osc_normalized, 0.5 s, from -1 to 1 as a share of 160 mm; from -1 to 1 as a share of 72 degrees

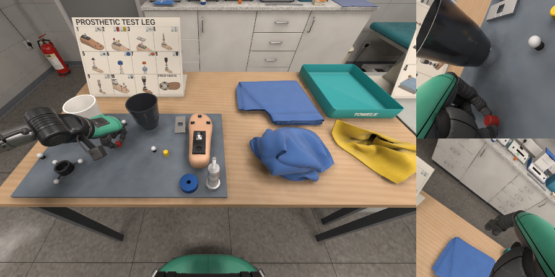R 602 -108 1296, 0 0 -100, 100 0 0, 96, tips 15 -12 123, 23 106 124, 6 106 125, -10 40 66, -21 39 60. L 490 302 829, 13 22 -97, -86 50 0, 3, tips 15 -35 124, 16 -62 125, 6 -44 70, -10 -40 62, -21 -40 56. Base. Head 0 42. Camera 147 0 1267, 64 0 -77, 0 -100 0

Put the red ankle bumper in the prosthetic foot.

[0.000, 0.000, 0.000, 0.000, 0.000, 0.000, -0.86, 0.001, 0.040, 0.012, 0.004, -0.037, 0.010, 0.000, -0.023, 0.003, 0.001, 0.000, -0.010, -0.001, 0.003, -0.006, 0.002, -0.004, 0.175, 0.000, 0.000, -0.017, 1.00, 0.000, 0.000, 0.000, 0.000, 0.000, 0.000, 0.001, -0.001, -0.020, 0.001, -0.003, -0.016, -0.004, -0.007, -0.015, 0.000, 0.000, 0.000, 0.000, 0.000]
